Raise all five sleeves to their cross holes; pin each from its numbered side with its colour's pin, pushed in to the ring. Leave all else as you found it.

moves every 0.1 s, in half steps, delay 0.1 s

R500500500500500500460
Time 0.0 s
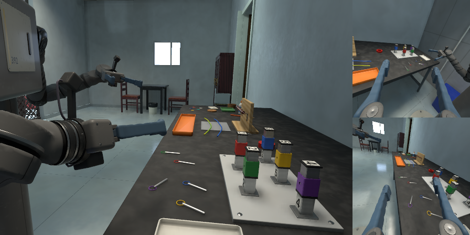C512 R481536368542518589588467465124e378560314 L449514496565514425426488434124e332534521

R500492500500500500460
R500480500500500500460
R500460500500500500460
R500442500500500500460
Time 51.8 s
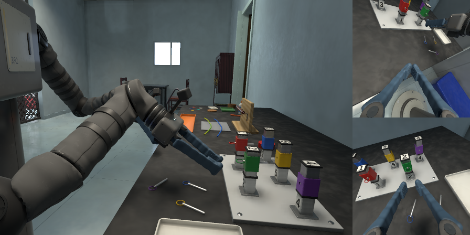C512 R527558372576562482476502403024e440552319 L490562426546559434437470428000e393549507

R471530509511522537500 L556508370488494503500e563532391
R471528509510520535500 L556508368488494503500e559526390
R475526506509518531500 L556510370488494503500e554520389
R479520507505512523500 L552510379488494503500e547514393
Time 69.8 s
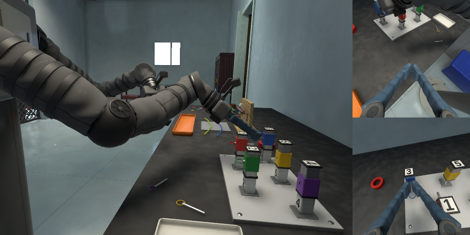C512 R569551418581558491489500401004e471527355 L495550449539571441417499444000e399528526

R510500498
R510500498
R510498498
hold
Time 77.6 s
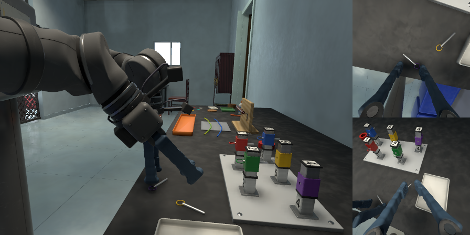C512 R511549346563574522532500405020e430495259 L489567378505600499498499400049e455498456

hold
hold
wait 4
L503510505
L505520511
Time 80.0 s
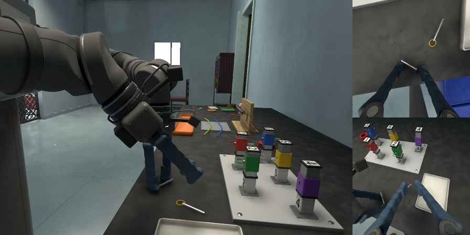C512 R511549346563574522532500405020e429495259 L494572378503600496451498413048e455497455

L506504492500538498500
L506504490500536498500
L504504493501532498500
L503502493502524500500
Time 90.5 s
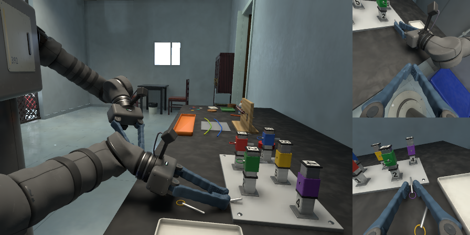C512 R531570358593534489489500401012e437538289 L478560389537564432425478438000e422528510

hold
hold
hold
R500500500500500500488
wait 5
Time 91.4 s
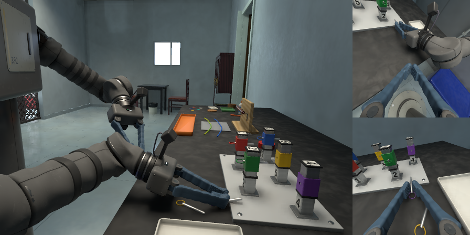C512 R531570358593534489489500401004e437538289 L478560389537564432425478438000e422528510

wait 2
R500494500
R500484498500500502500
R501470496501500506500
R504460489501500514500
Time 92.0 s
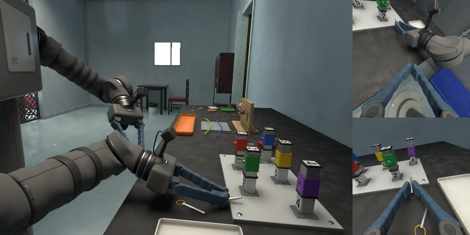C512 R531568358593535490489500401004e437537289 L478560389537564432425478438000e422528510

R509454484502500524500
R515452478503500532500
R537452475503498532500
R567458478502498528500
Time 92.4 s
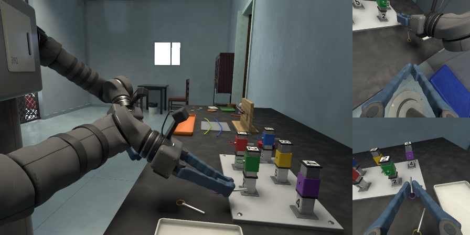C512 R534560355586549491489500401004e441531286 L478560389537564432425478438000e422528510

R592468481503498522500
R599476485503500514500
R588482488502500508500
R564488491501500504500
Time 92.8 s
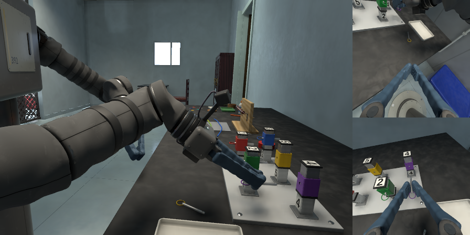C512 R550555352581558491489500401004e450526289 L478560389537564433425478438000e422528510

R540492495
hold
R506500501500500500500
hold
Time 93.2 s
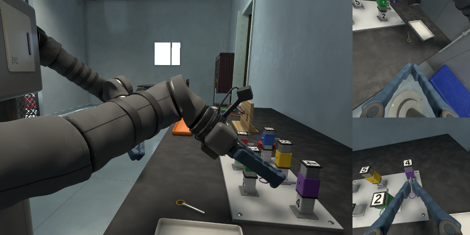C512 R555554351580559492490500401004e453525290 L478560389537564432425478438000e422528510

hold
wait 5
R506500499500498500500
R510500498
R512500497
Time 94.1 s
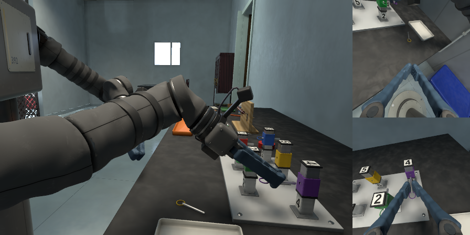C512 R555554351580559492490500401004e453525290 L478560389537564432425478438000e422528510

R510500500
R508498500
hold
R504500499
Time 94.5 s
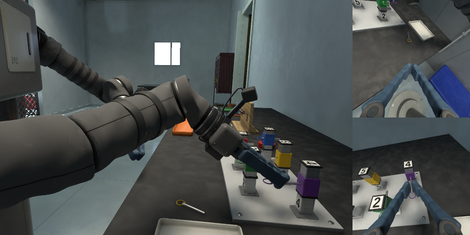C512 R557554351580559492490500400004e454524291 L478560389537564433425478438000e422528510

R502500500
hold
hold
R500496500
R500490500
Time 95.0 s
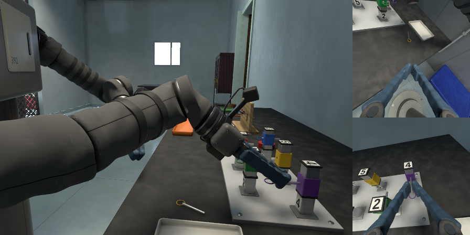C512 R557554351580559492490500400004e454524291 L478560389537564432425478438000e422528510

R500486500
R500484500
R500488500
R500490500
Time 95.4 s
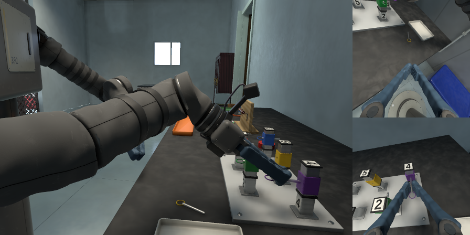C512 R557552351580559492490500400004e454524291 L478560389537564432425478438000e422528510

R500494500
hold
hold
hold
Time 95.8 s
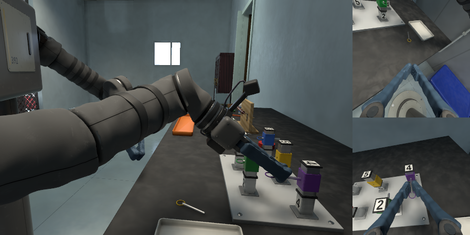C512 R557551351580559492490500400004e454524291 L478560389537564432425478438000e422528510

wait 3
R500500500499498496500
R500500500501498494500
R500500500500500490500
R500498500499500486500
R500498500498500484500
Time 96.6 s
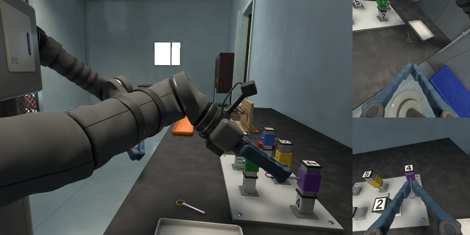C512 R557551351583555492491500400004e453524290 L478560389537564432425478438000e422528510

R500498500498500484500
R500498500499500488500
R500498500500500490500
hold
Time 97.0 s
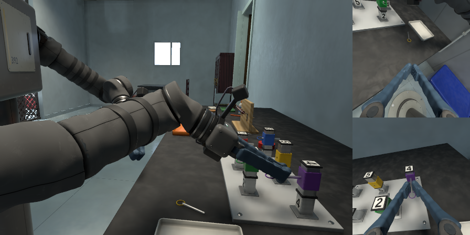C512 R557551351587548492491500400004e451526289 L478560389537564432425478438000e422528510

hold
R500500500500500498500
hold
hold
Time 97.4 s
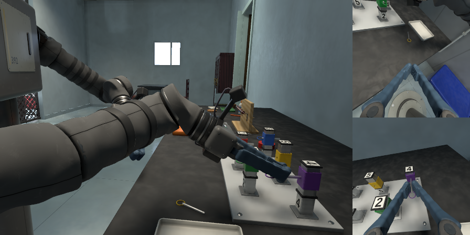C512 R557551351588547492491500400004e451526289 L478560389537564432425478438000e422528510

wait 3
R500502502
R502502501
R504502501
R508500500
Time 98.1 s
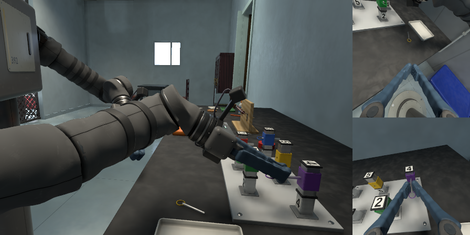C512 R558551351588547492491500400004e451526289 L478560389537564432425478438000e422528510

R508500500
R512500499
R510500500
R512500499
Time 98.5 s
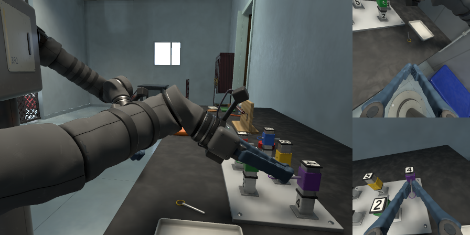C512 R559551351588547492491500400004e451526290 L478560389537564433425478438000e422528510

R512500499
R514498499
R512498499
R510498500
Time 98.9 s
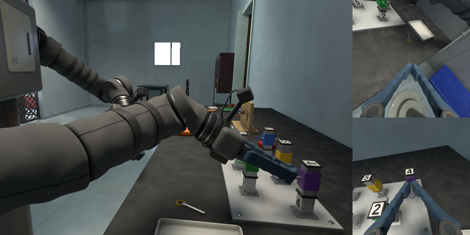C512 R561551351588547492491500400004e452525290 L478560389537564433425478438000e422528510

R508500500
R510500500
hold
R510500500
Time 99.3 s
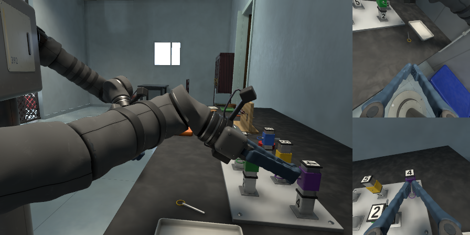C512 R562551351588547492491500400004e453525291 L478560389537564432425478438000e422528510

hold
hold
R498500500
R498500500
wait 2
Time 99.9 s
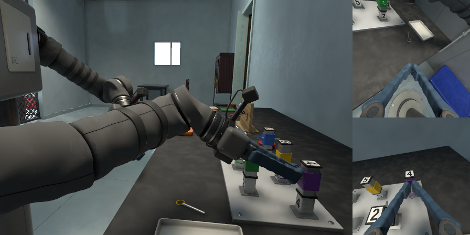C512 R563551350588546492491500400004e453525291 L478560389537564432425478438000e422528510

hold
hold
R498500500500500500523
hold
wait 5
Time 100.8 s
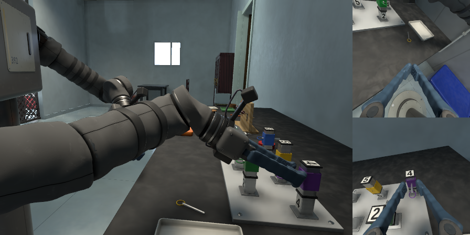C512 R563551351588546492491500400029e453525291 L478560389537564432425478438000e422528510

hold
R494502501
R482502502
R464506504
R446516506499502496500
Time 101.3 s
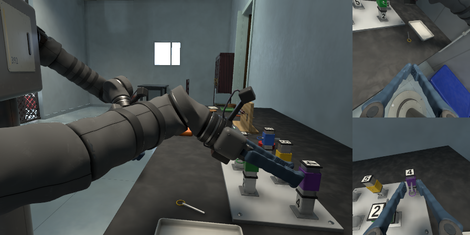C512 R560551351588546492491500400029e452526290 L478560389537564432425478438000e422528510

R438522508499504494500
R444522507498504492500
R460516505
R478510503501502496500
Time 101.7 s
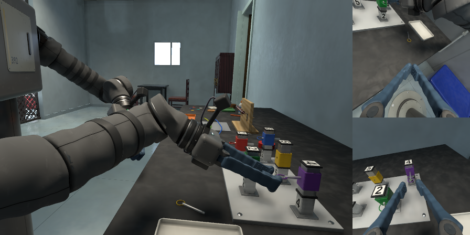C512 R551555352590543490489500401029e447529288 L478560389536564432425478438000e422528510

hold
hold
hold
R502500500500500500471
R504500499
